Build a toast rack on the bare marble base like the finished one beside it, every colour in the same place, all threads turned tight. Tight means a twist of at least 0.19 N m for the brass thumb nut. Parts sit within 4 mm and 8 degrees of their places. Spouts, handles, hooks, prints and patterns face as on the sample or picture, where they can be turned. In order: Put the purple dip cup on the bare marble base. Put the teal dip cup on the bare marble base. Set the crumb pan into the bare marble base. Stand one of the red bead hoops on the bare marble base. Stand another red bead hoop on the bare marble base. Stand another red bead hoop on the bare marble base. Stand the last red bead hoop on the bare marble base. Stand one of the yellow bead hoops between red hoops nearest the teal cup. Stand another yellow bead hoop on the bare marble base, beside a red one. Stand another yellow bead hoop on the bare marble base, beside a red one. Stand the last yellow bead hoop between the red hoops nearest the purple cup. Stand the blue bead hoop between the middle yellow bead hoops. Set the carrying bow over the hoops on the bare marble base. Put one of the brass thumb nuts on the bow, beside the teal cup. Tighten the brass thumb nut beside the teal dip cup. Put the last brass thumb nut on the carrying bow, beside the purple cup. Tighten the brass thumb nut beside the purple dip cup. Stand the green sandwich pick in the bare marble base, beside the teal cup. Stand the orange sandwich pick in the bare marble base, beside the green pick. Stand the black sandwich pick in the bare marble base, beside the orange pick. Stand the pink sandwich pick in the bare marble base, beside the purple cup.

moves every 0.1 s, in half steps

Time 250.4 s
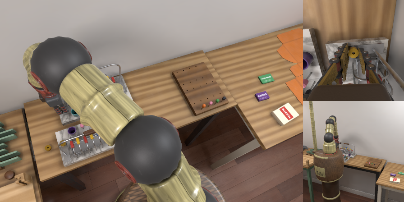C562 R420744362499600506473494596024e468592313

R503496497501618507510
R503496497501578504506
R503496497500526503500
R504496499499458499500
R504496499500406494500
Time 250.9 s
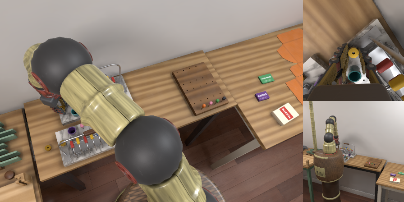C562 R421744362499600506518495598027e468592313

R501494499502382493500
R501496499500376494500
R501496499500376494500
R504498499500384494488
R501496499502424496500
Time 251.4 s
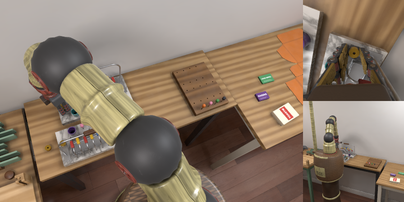C562 R420744362499600505422496563027e468591314

R503496497501476499500
R504496496500542503500
R504496496500592506500
R504496496498620507492
R503496497500626508500
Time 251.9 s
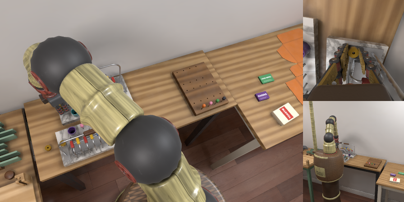C562 R420744362499600506452495588024e468592314

R503494497500626508500
R503494497501618507510
R503494497501578504506
R503494497501524501500
R503494497501458499500
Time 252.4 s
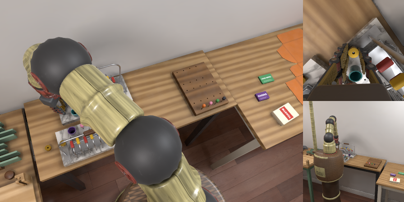C562 R420744361500600506528494596026e468592313

R501494499499408496500
R503498500499382493500
R503498500500376494500
R501498499500376494500
R501494499500384494488
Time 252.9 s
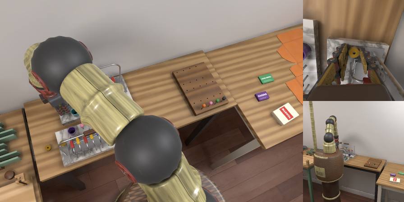C562 R420744362499600505437495577030e468592314

R503496497502422496500
R501496499501466499500
R501496499
hold
hold
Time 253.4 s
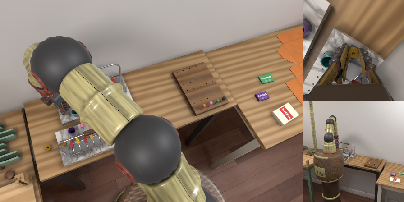C562 R420744362499600506414496550024e468591314

hold
R506496497500500500493
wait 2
R506496497500550503500
R506496497500600506500
R506496497498624507500
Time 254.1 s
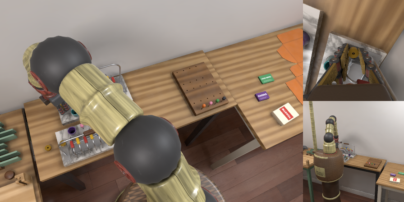C562 R420744362499600506435495575024e468591314

R506496497500624508500
R506496497501626507500
R506496497501618507510
R506496497501578504506
R504494499500528503500
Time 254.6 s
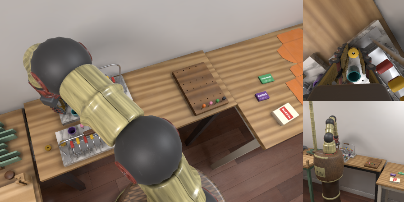C562 R420744362499600506526494596024e468592313

R504494499500462497500
R504494499500408494500
R503496497502382493500
R503498497502376493500
R501498499500376492500
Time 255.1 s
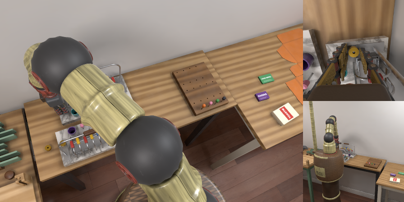C562 R421744362499600506455494589030e468591313

R501496499499384493488
R501496499500424497500
R503496497500474500500
R504496496500542503500
R504496496500594506500
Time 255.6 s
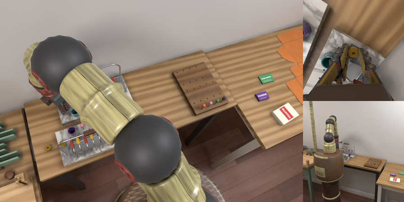C562 R420744362499600505421496561024e468591314

R504496496500620506492
R503496497500620506500
R503496497500594506500
R504496499501458499500
hold
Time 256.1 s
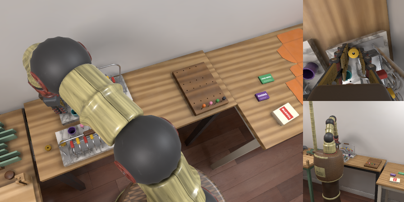C562 R420744362499600506475494597025e468592313

hold
hold
hold
R503494497500510500490
R503492497499522501500
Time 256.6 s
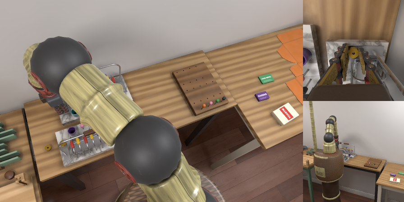C562 R420744362499600506455495589024e468592314

R503492497500530503500
R503496497500498500500
hold
hold
hold
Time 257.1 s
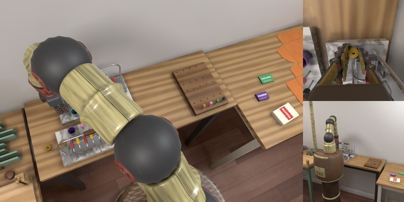C562 R420744362499600505459495591024e468592314

hold
R503494497501512501500
R502492496501524501500
R502492496503532503500
R502492496501532504510
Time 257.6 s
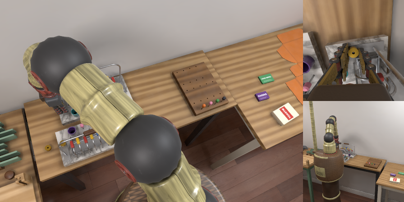C562 R420744362499600506473494596024e468592313

R502492496500524503507
R502492496500514500500
hold
hold
R503496500
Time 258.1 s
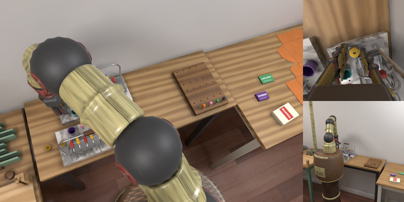C562 R420743361500600506481494598031e468591313

hold
hold
hold
hold
R503482497
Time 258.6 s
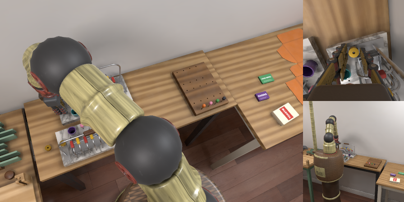C562 R420743361500600506481494598031e468591313

R502468496
R497462484
R495466464499496501507
R488476436497484500500
R484484413497474500500
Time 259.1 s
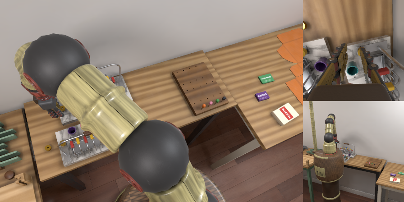C562 R418736352499600505474495596031e469584308

R480494397496466498500
R478496394496464498500
R478500394496462498500
R479502395496464498500
R484506407496470498500
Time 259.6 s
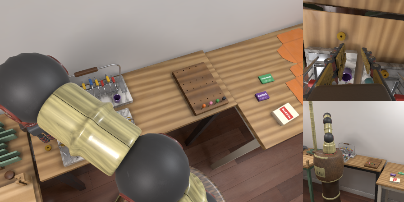C562 R412737325500600502445498584038e463580295

R486510424496480498500
R493516450497488500500
R499520474
R500516492
R501510499
